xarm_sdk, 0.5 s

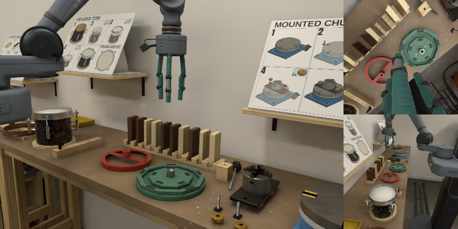R 534 -244 258, -2 0 -100, -1 -100 0, 61. Base. Camera -251 -827 414, 79 58 -22, 59 -81 1
arm.set_servo_cartesian([533.6, -243.8, 257.7, -179.9, 1.1, -0.3])
arm.set_gripper_position(403)
base.move(0.0, 0.0, 0.0)

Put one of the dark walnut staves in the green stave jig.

arm.set_servo_cartesian([628.4, -200.8, 173.0, -180.0, 0.2, -0.2])
arm.set_gripper_position(278)
